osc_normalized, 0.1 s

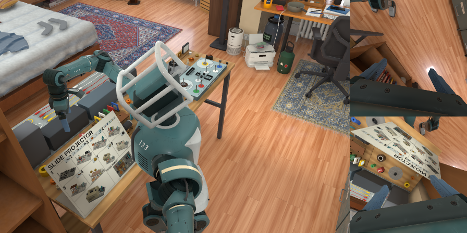R 402 -231 382, 1 0 -100, 1 100 0, 110. L 390 467 151, 0 0 -100, 1 100 0, 110. Base. Camera 175 757 1201, -17 -73 -67, -97 24 -1

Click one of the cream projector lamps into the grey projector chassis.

[0.031, 0.000, -0.044, 0.000, 0.013, -0.055, -1.00, 0.000, 0.000, 0.000, 0.000, 0.000, 0.000, -1.00, 0.000, 0.000, 0.000]
